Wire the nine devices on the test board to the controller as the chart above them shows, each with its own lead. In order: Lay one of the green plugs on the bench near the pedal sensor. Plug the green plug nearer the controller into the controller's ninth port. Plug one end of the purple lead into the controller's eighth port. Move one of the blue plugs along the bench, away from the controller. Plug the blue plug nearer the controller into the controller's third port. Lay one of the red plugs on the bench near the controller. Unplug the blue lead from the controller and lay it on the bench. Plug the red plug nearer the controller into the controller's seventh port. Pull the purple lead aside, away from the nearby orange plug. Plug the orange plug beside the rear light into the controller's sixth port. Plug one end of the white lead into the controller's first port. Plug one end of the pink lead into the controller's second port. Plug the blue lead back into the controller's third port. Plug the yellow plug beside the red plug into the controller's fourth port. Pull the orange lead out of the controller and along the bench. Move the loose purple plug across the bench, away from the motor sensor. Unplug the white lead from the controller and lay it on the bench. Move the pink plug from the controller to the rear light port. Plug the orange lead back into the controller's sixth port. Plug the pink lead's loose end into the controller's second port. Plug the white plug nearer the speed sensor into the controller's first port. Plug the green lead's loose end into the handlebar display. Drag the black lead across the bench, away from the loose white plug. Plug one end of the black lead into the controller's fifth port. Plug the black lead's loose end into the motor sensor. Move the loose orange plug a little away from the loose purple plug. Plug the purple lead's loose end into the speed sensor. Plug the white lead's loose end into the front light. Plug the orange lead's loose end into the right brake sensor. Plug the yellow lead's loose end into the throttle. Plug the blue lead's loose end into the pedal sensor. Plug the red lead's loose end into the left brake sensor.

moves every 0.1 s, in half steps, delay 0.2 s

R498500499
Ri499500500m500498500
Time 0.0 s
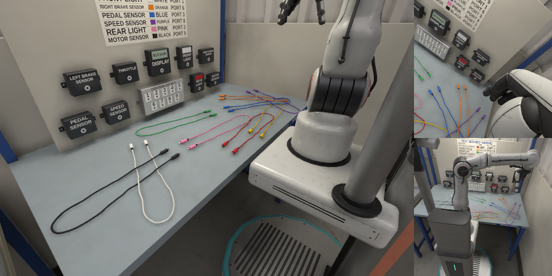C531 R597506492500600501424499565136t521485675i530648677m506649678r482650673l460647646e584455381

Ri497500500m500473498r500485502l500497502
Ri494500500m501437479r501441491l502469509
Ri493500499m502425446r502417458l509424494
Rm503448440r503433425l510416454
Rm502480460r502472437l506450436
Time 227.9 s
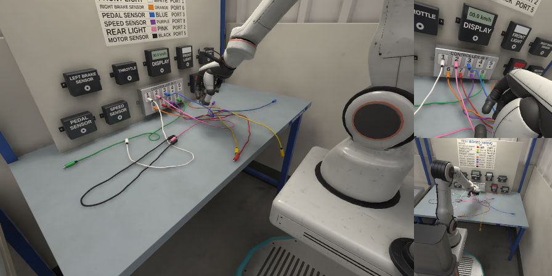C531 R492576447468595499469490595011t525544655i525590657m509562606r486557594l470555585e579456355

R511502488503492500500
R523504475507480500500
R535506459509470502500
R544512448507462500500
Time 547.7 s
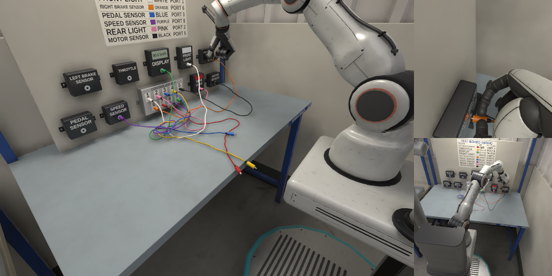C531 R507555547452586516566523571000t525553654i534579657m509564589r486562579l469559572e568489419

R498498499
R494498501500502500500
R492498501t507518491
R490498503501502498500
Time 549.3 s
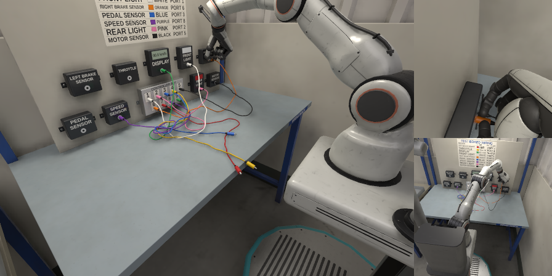C531 R504554549454587518570523568000t520553654i529579657m509564589r486562579l469559572e565494421

hold
hold
R501498498502498501500t507515492i500483489
R501498498502496501500t507512494i500486491
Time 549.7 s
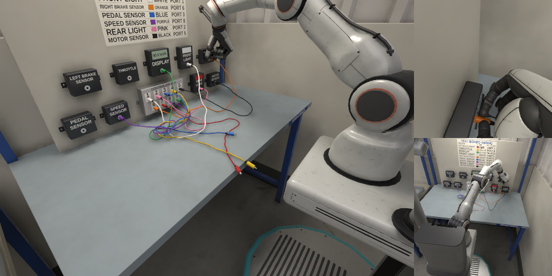C531 R504554549454587518569523569000t521553654i529579657m509564589r486562579l469559572e566493421

R498496499t505511495i497488492
R498496499501496498500t504509496i495490494
Rt504508496i499491494
Rt503504498i500494497m500500499
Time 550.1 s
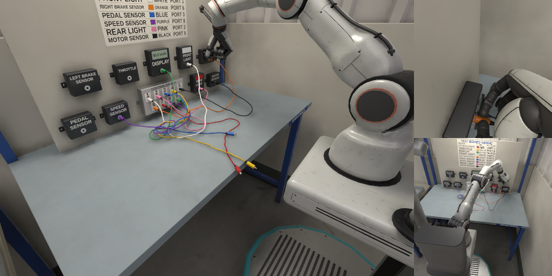C531 R504554549453586517568523570000t523553654i528579657m509564589r486562579l469559572e566492421

Rt503503498i501496497
Rt502502499i501497498m500501500r500499500
Ri500498498m500500502r500499501l501500501
Rt500502499i500498499
Rm500499502r500500502l501499502
R502496497t500503499i501497499
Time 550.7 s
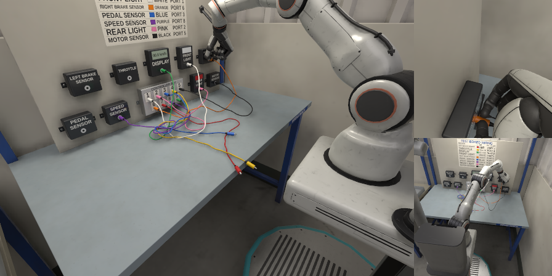C531 R504555549453587517567522571000t524552654i526579656m509564590r486561580l469559572e566492420

Rm500500501r500499501
Rm500500501
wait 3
Rt500502499i500498499
Rt499500500i500499500
Rt500499500i500501500
Rt500498500i500502500
Rt500497500i500503500
Rt500497500i500503500
R501498498t500496500i499506500m500499506r500498504l501498505
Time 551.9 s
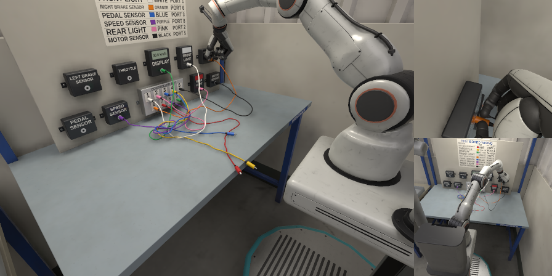C531 R504554549453587517567522571000t524551654i526580657m509563592r486560582l469558574e567492420

Rm500500508r500496505
Rm500500509r500498508l500499503
Rm500499507r500500506l500500502
R509492492m500500503r500501505l500500502
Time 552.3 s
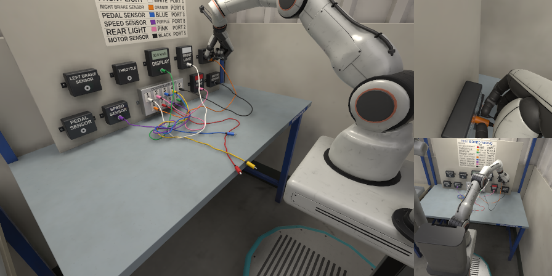C531 R504554549453587517567522571007t524546654i526586657m509562597r486557585l470556578e567492420

R524480481497502500500m500500503r500500503l500500502
R541468458494494495500r500500502l500500502
R553466432488478486500l501500502
R552474414484462481500t500498500i499502500l501500502
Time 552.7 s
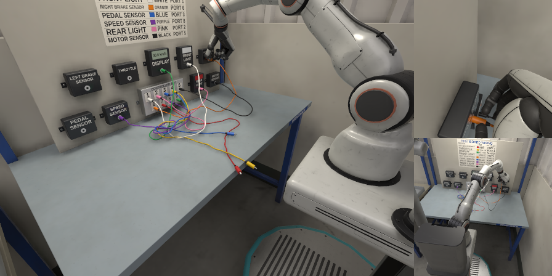C531 R507553547453587517567523570008t524546654i525587657m509562604r486557592l469556581e568489419

R540490410480450480500r500500501l501500502
R527504410480442480500l500499502
R521510408480440480500
R518510409480440483500t501500500
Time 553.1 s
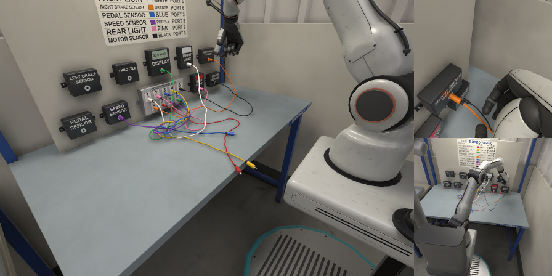C531 R518549526464593493546524586010t524544654i525589657m509562605r486557594l470556584e577474407

R515514406481438486500
R513516405483438490500
R512518404483436492500
R510520406483436492500
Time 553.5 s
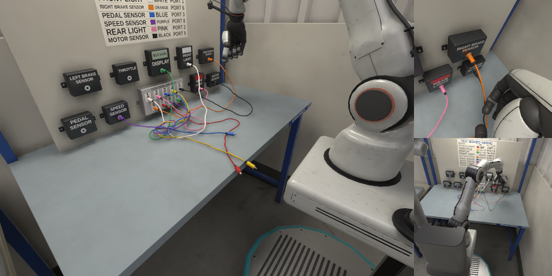C531 R522552505485594470507532595010t524544654i525589657m509562605r486557594l469555584e581468400

R510522406484436495500
R509520404486438499500
R510520403487436500500
R510522403486436502500
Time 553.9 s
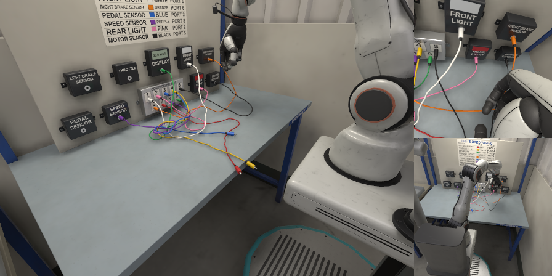C531 R525556487504591459471540587010t525544654i525589657m509562605r486557594l469555584e583466395

R507524403486436505500
R508524402487436508500
R507522403487438510500
R507524403488440513500
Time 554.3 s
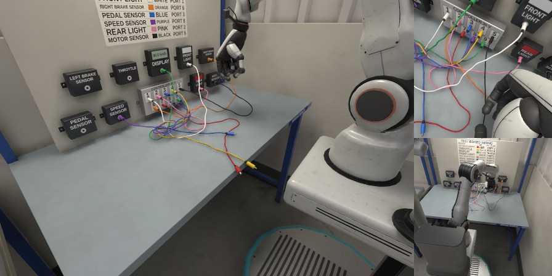C531 R528561466523588459434546560010t525544654i525589657m509562605r486557594l469555584e586462389

R508526402491438516500
R510526403491440518500
R510526403490442520500
R508526402491440523500
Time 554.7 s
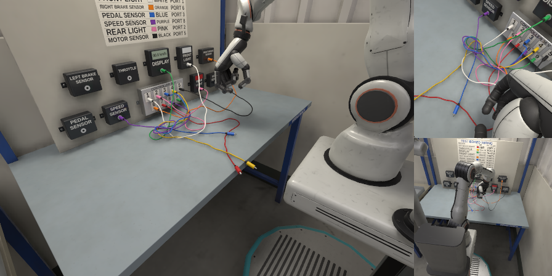C531 R530567443534589469409539514010t525544654i525589657m509562605r486557594l469555584e589459380

R510528400491440526500
R511530401490444527500
R510532403490446530500
R510534403491446533500
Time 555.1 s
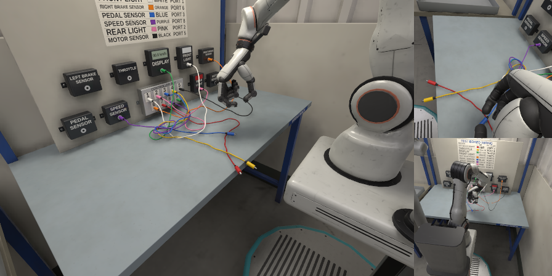C531 R531573425531593479407525475010t525544654i525589657m509562605r486557594l469555584e591458375

R511540401489448534500
R512550404487452535500
R512564407481456536500
R509572427478468523500
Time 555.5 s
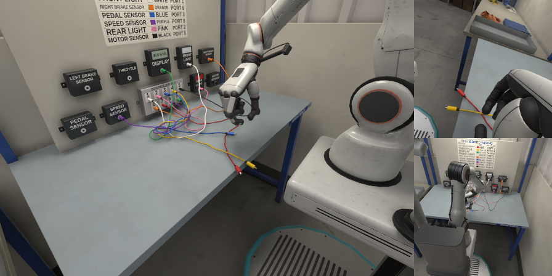C531 R533581403516598484422503438010t525544654i525589657m509562605r486557594l469555584e593457371

R504570458476484505500
R502562481479494495500
R499544494485498494500
R501524498492500497500
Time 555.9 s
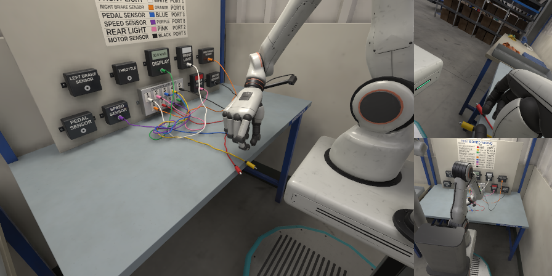C531 R534596387505596473440482422010t525544654i525589657m509562605r486557594l469555584e584460382

R503508500
hold
R500500500500500500500
R500500500
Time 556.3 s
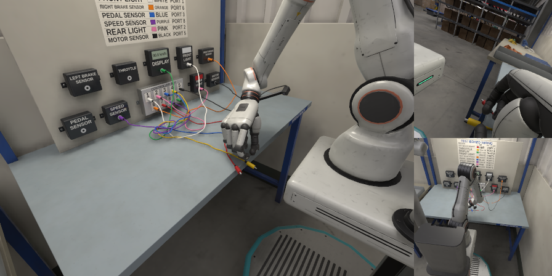C531 R534603386508594466440478423010t525544654i525589657m509562605r486557594l469555584e578465391

hold
hold
hold
R502500501
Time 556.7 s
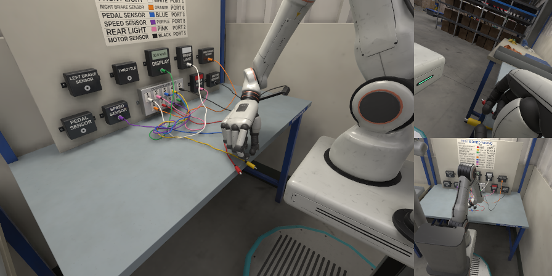C531 R534603386508594466440478423010t525544654i525589657m509562605r486557594l469555584e578465391

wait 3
R501506496
R502512491
R501514488
R500514490502500501500
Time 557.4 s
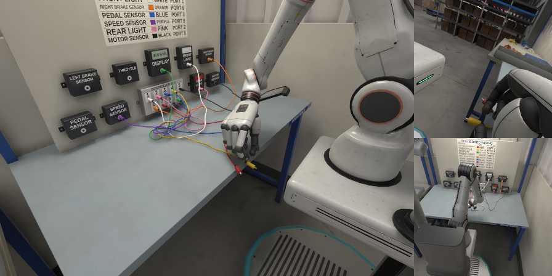C531 R534604386509594466440478423010t525544654i525589657m509562605r486557594l469555584e578465391

R499516492
R501516496
R502512497
R500510497t498499501
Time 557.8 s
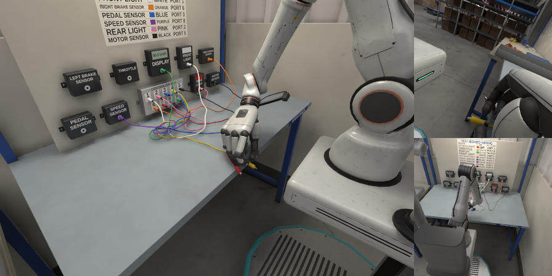C531 R534608384509594467440478423010t526544654i525589657m509562605r486557594l469555584e576467393

R498508499
R499506502
Rt497500500
Rt496499500
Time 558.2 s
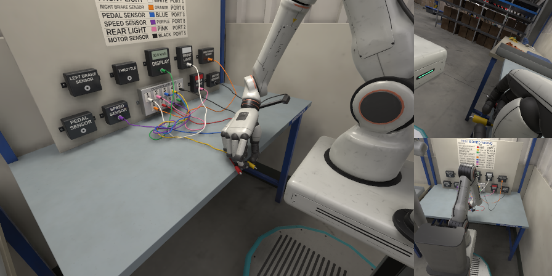C531 R534609383508594467439479423010t527544655i525589657m509562605r486557594l469555584e575467393

hold
Rt495499500
Rt497503500i501497500
Rt498505500i501495500
Ri500495500
Rt498504500i500495500
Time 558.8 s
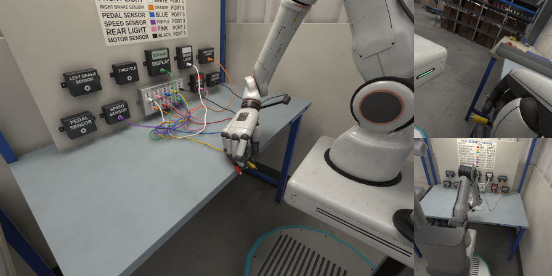C531 R534609383508594468439479423010t526544655i525589657m509562605r486557594l469555584e575467393

Rt498503500i501495500
Rt498504500i501495500
Rt498504499i501495500
Rt497505499i500495500
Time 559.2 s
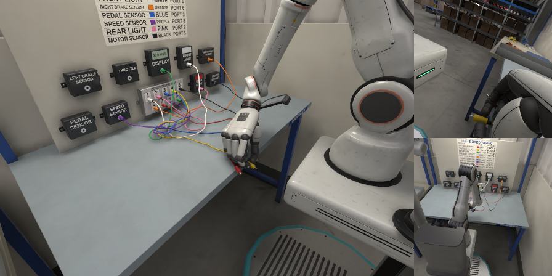C531 R534610383508594467439479423003t527548655i526582657m509562605r486557594l469555584e575467394

Rt497504497i500496497r500500499
Rt499511494i502490493m500500496r500500496l501501497
Rt500518490i504484489m500499495l501501496
Rt500519490i504483489m500500495r500500496
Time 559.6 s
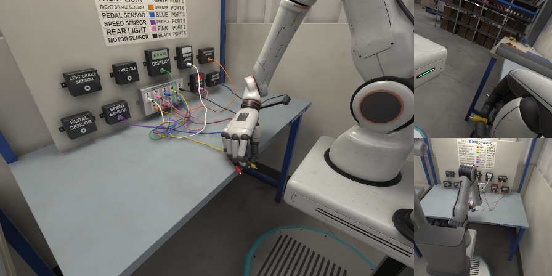C531 R534610383508594467439478423000t527550655i526579658m509562605r486557594l469555584e575467394

Rt500519491i502482490m500500495r500500496l501501496
Ri501483490m500500496r500500496
R499498502m500500496r500501496l501501497
Rm500500496r499501496l500501497
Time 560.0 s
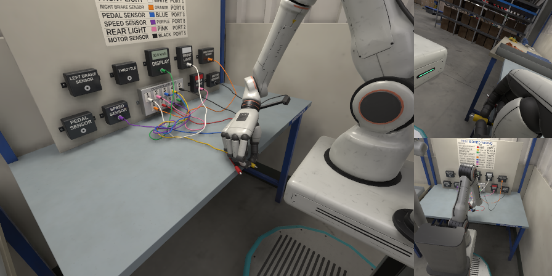C531 R534610383508594467439478423000t527551654i526577656m509562598r486557588l470557579e575468394

Rm500500496r499501496l500501497
R499496502m500500496r499501496l500501497
R498482503505498504500
R494464505510498507500m500501497r500502498l500501498
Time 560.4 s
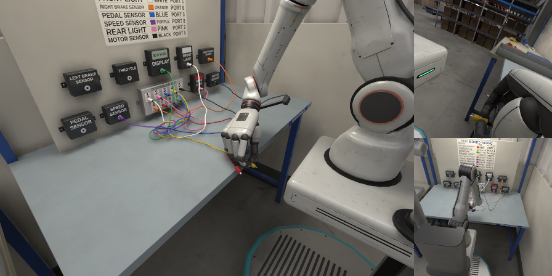C531 R534609383508594467440478423000t527551654i526577656m510562593r486558583l470558575e575467394

R491438508518498513500
R487420510522498517500t500515493i503486493m500502498r500502498
R482406514524498518500t500511495i502490495l500500499
R475406517525500513500t500513494i502488494r499502498
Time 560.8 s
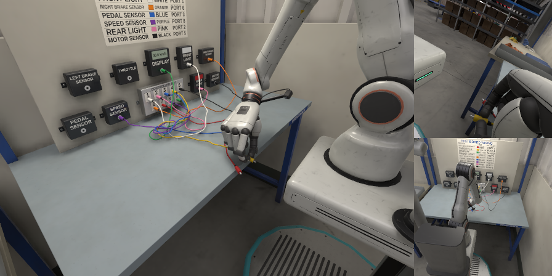C531 R532602385503597474441481421000t526551654i526577656m510563589r486560581l469559573e581462385

R464408525520508497500t501515492i502486492
R453414533513518482500t501517491i502484491r500501500
R448436533505526469500t501519490i501482489
R449456532500532463500m500500501
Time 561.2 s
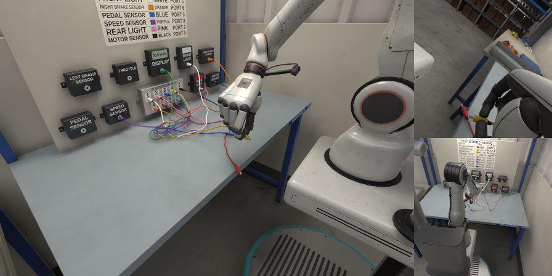C531 R526582390495600493441491420000t526551655i529577656m510564588r485561579l468560572e597456364

R453474530499536462500t505521489i497482489
R456480529501542461500
R458486526503546462500
R459490525503548465500
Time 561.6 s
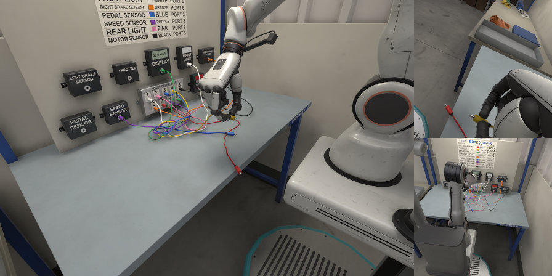C531 R516571397521598493424511435000t524551655i527577657m510564589r486562579l468560572e593456367

R461492526507550468500
R462494524511552468500
R465494521511554471500
R467494521513554475500
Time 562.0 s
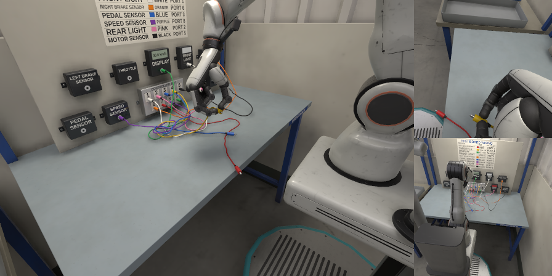C531 R508568402543588482413536466000t524551655i527577657m510564589r486562579l468560572e583459373

R469494522514556478500
R468494519517558480500
R471494519518558483500t506521489i503482488
R471492519518556486500
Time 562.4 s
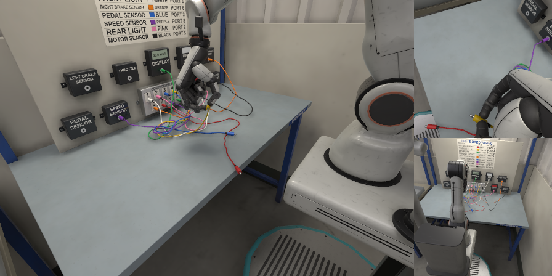C531 R500566406551580469417556506000t524551655i527577657m510564589r486562579l468560572e577461375

R471492519520558487500
R472492517522558491500
R474492515522556494500
R474490515524558495500
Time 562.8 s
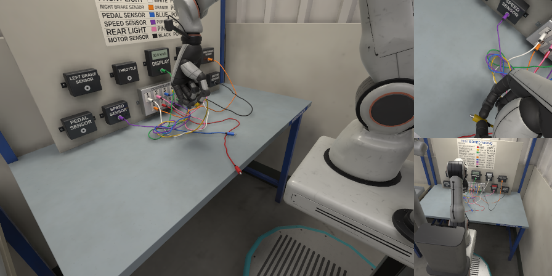C531 R492565410543579456441561552000t524552655i528577657m510564589r486562579l468560572e573462375

R472488514524556498500
R472486514526556502500
R473488513525556506500
R473488513524556508500t507521489i503481488
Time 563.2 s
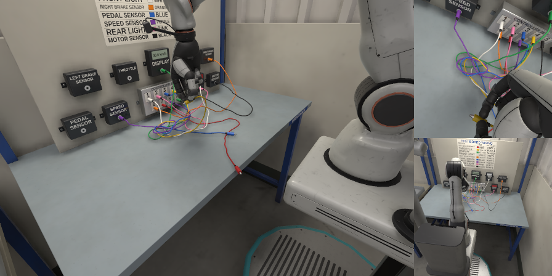C531 R485563413527585454468553579000t524552655i528577657m510564589r486562579l468560572e572462374

R472486514524556511500
R468484513526556515500
R466484515527552517500i504482489
R464484518526552519500
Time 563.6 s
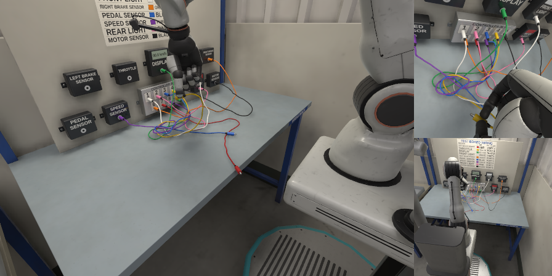C531 R477561417503593464505536593000t526552655i526577657m510564589r486562579l468560572e571462371

R458484523526552522500
R449482529525550526500
R436484540523548529500
R423486550520542530500
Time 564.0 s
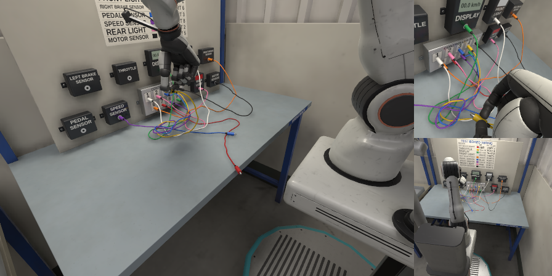C531 R465557423475596490542520588000t526552655i526577657m510564589r486562579l468560572e567463369

R414492563517530525500
R413496567510516520500
R420500565505510516500
R431502556503506512500
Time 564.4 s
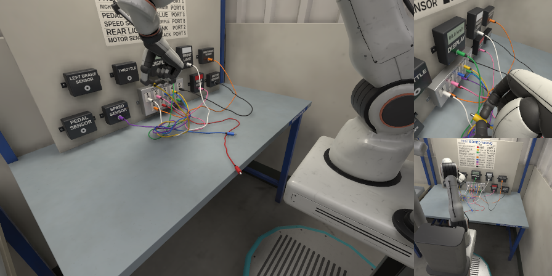C531 R449555434459591511561518577000t526552655i526577657m510564589r486562579l468560572e556469371

R450502540504502511500
R471500526504500508500
R488496513
Rt506519490i503484490
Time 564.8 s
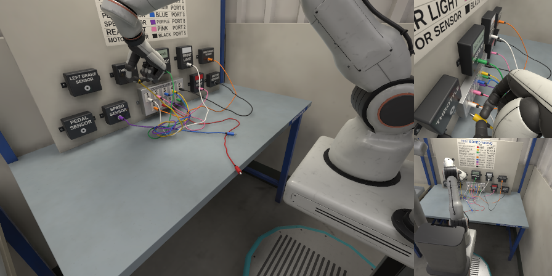C531 R433556447452587516563521574000t526552655i526577657m510564589r486562579l468560572e544480377

Rt506518491i503485491m500500499
R504498501500500503500t505513494i501489493m500500498r499500499
Rt502510496i497490494
Rm499500500
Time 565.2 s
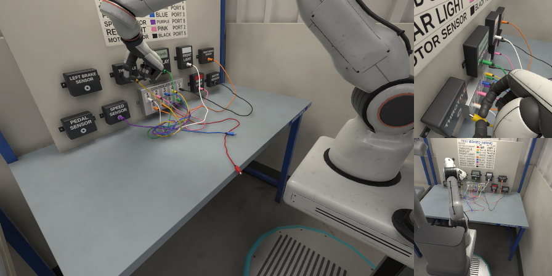C531 R431555448451585517563522575000t527552655i532577657m510564589r486562579l468560572e543481377

Ri500491495
hold
hold
hold
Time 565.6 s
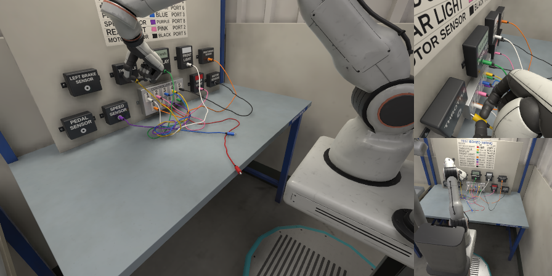C531 R431555448450585517563522574000t526551655i526577657m509564588r485561579l468559572e543481377

hold
hold
R500496503495496496500
R496496505493494492500
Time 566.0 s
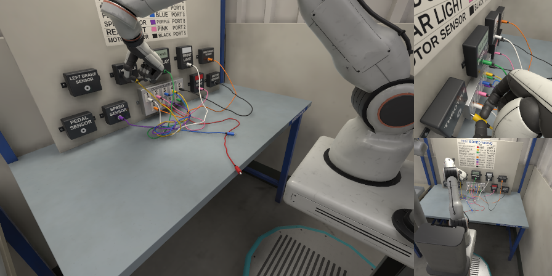C531 R431555448450585517563522575000t526551655i526577657m509564588r485561579l468559572e543481377

R497496508493494492500t504512494m501500501r500500501
R495496506493492492500t503511495
R497496508493492492500m500500501
R497496508493494492500
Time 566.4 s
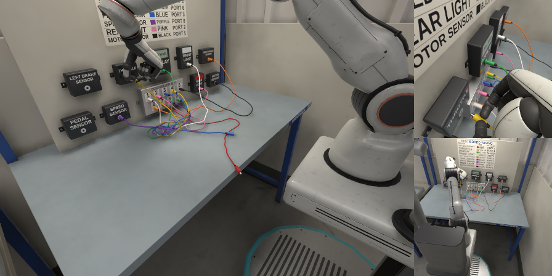C531 R430555449453588512561522576000t526551655i526577657m509564588r485561579l468559572e541484379

R497496508493492492500
R495496506492492494500
R497496508492492494500r500500499
R495498506493494492500
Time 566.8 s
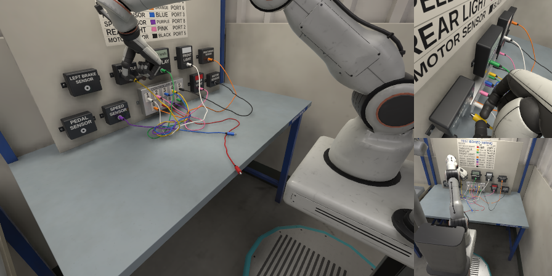C531 R429555450459591504558523578000t526551655i526577657m509564589r485561580l468559572e537489382

R495498506495496496500
R495498506
R498496506
R499498504
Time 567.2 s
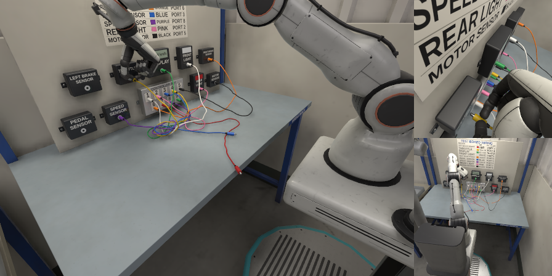C531 R428555451463593498556524580000t526551655i526577657m509564589r486561579l468559572e533495385

R496498505
hold
Rt503514493i502489493
Rt504516492i503487492
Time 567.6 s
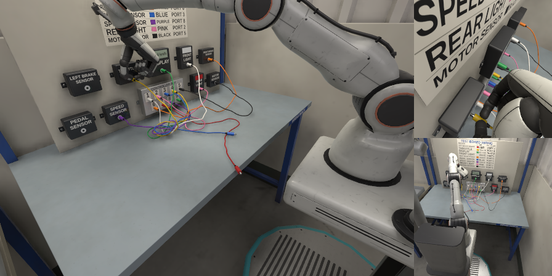C531 R427555452463593497556524579000t526551655i526577657m509564589r486561579l468559572e532497386

R500496503t504518491i503485491
Rt504519490i503483490
Rt505521489i504481489
Ri504481488
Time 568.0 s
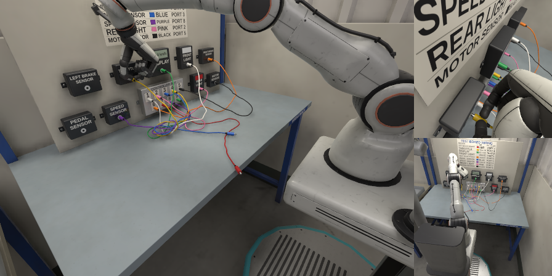C531 R427555452463593497556524579000t526552655i526577657m509564589r486561579l468559572e532498386

R500492500i503480487
Ri504481488
R503494502
R502492504
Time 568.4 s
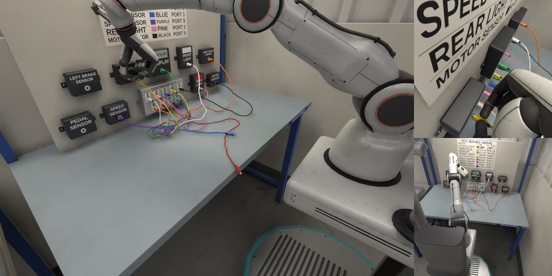C531 R427555452463593497556524580000t526552655i526577657m509564589r486561579l468559572e532498386

R499492504
R496492505
R495492506502502501500
R492494507
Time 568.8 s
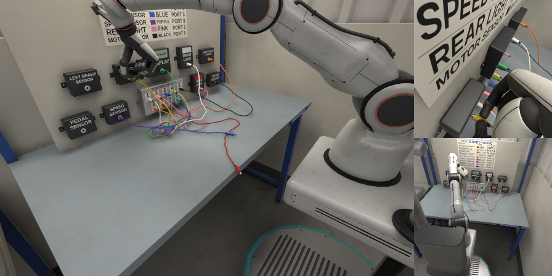C531 R427555452463593497556524579000t526552655i527578657m509564589r486561579l468559572e532498386

R492494507500500500500
R492494507500500500500
R494494505
R492494507502500501500t502520489i504480487
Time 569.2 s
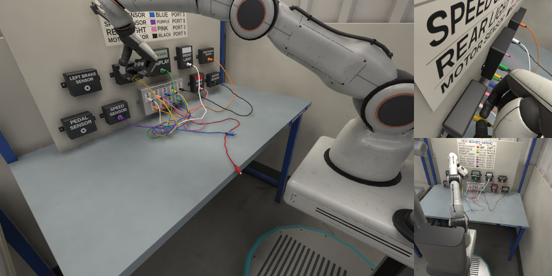C531 R426555453463593497557525579000t525552655i527578658m509564589r486561579l468559572e529504387

R491494508502502501500
R491494508
hold
hold
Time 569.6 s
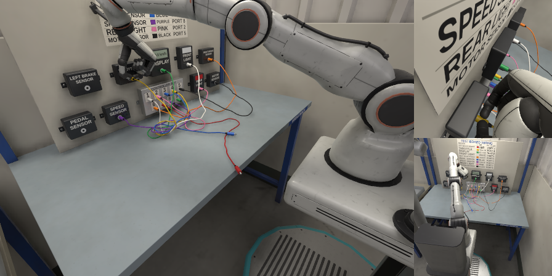C531 R425554454463593498558525578000t523553655i526578658m509564589r486561579l468559572e527508388

R500496503
R504496501500496500500
R507498500500496500500
hold
